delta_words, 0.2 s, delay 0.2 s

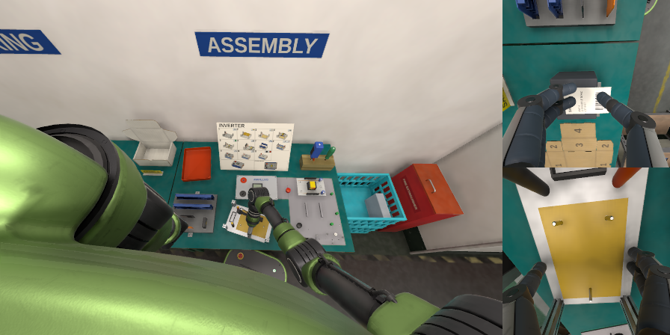R 11 993 215, 0 100 -2, 30 2 95, 120, tips 0 -69 146, 12 68 147, -12 68 147. L -556 866 249, 0 100 0, -14 0 -99, 29, tips 0 24 145, 12 -22 146, -12 -22 146. Base. Camera 1015, 0 87 49, 100 0 0

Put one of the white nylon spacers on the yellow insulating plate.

R right 13 up 38 near 4 cw 9 close 25t500513500i500487500m500487500 L right 0 open 1t500500500i500500500m500500500 B500500500
